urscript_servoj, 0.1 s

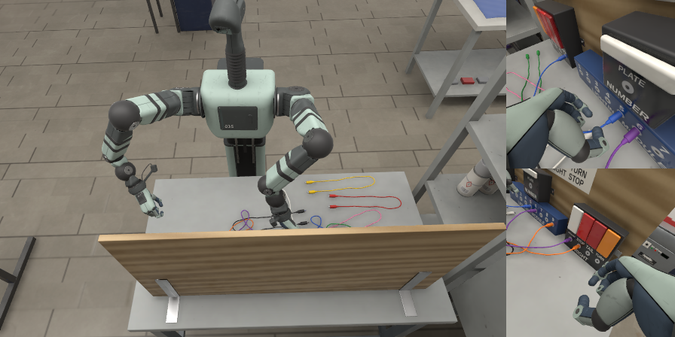R joints 129 17 -44 121 -67 -1 -40, 410 -281 154, -12 40 -91, 96 26 -1, 10, tips 14 24 91, 15 55 92, 5 37 63, -9 34 56. L joints 112 13 40 110 65 23 103, 528 188 101, 52 -29 -80, -11 -96 27, 11, tips 15 -23 90, 14 -56 92, 5 -37 62, -8 -33 56. Torso joints 829. Base. Camera 1007 112 1247, -59 -4 -81, -3 100 -3
servoj([2.2449, 0.3024, -0.7635, 2.1045, -1.1753, -0.0121, -0.6941]) # right
rq_move(224) # right
set_thumb([0.014, 0.024, 0.091]) # right
set_index([0.015, 0.055, 0.092]) # right
set_middle([0.005, 0.037, 0.063]) # right
set_ring([-0.009, 0.034, 0.056]) # right
servoj([1.9634, 0.2193, 0.7020, 1.9284, 1.1299, 0.3987, 1.7998]) # left
rq_move(221) # left
set_thumb([0.015, -0.023, 0.090]) # left
set_index([0.014, -0.056, 0.092]) # left
set_middle([0.005, -0.037, 0.062]) # left
set_ring([-0.008, -0.033, 0.056]) # left
set_torso([0.829])
set_base([0.000, 0.000, 0.0000])

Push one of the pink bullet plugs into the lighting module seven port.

servoj([2.2431, 0.3307, -0.7797, 2.0973, -1.1877, -0.0282, -0.7121]) # right
set_thumb([0.014, 0.023, 0.090]) # right
set_middle([0.005, 0.036, 0.063]) # right
servoj([1.9674, 0.1934, 0.7135, 1.9407, 1.1538, 0.3927, 1.8303]) # left
set_index([0.014, -0.055, 0.092]) # left
set_middle([0.005, -0.036, 0.062]) # left
set_base([0.011, 0.020, 0.0435])
